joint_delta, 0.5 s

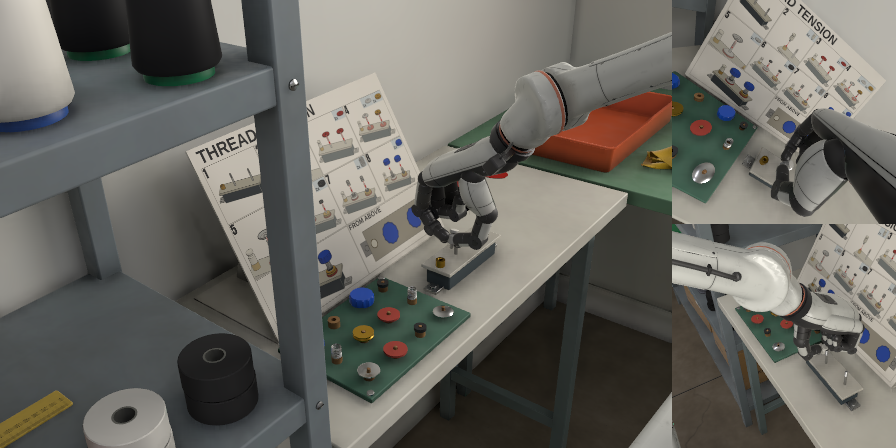R joints 5 -11 131 2 27 -20, 539 -3 60, 1 -1 -100, 100 3 1, 0, tips 25 50 154, 26 79 157, 9 63 96, -14 59 85, -31 58 77. Torso joints 304. Base. Camera -41 831 656, 62 -62 -48, -72 -69 -5

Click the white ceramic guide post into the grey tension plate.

R501508507512483496501t500503499i500497499m500500500r500500500l501500500 B500500500
